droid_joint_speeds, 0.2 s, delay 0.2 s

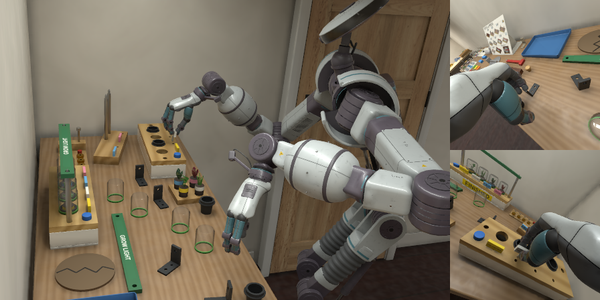R joints 49 28 -16 119 36 -82 9, 712 -153 1000, 19 10 -98, 89 41 21, 5, tips 22 45 153, 34 69 155, 9 71 154. L joints 127 110 -112 142 45 -100 108, 370 570 999, 0 -1 -100, -22 -98 1, 61, tips 21 -18 154, 33 -99 155, 9 -99 155. Torso joints 483. Base. Camera 327 1684 1732, 8 -92 -39, -99 -13 9

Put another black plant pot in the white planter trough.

[0.02, 0.00, 0.00, 0.00, 0.00, -0.01, 0.00, 1.00, 0.000, 0.000, 0.000, 0.000, 0.000, 0.000, 0.000, 0.000, 0.000, -0.12, 0.43, 0.04, -0.17, -0.10, 0.31, -0.24, 0.49, 0.000, 0.000, 0.000, 0.000, 0.000, 0.000, 0.000, 0.000, 0.000, -0.005, 0.000, 0.000, 0.00]
